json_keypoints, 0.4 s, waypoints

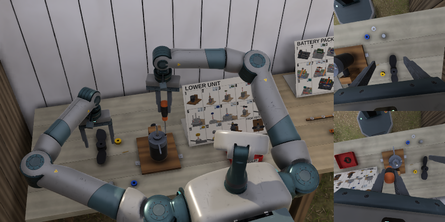R 566 88 1166, 0 0 -100, 39 92 0, 29. L 590 374 1027, 0 0 -100, 10 100 0, 98. Camera -557 356 2287, 69 -17 -70, -27 -96 -3
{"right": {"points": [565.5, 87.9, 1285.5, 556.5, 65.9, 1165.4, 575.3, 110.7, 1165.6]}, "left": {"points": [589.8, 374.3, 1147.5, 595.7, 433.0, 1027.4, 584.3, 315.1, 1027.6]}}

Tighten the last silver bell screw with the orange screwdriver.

{"right": {"points": [563.3, 87.2, 1282.5, 553.7, 85.5, 1162.5, 573.6, 88.4, 1162.6]}, "left": {"points": [589.7, 374.4, 1147.5, 595.5, 433.0, 1027.4, 584.2, 315.1, 1027.6]}}
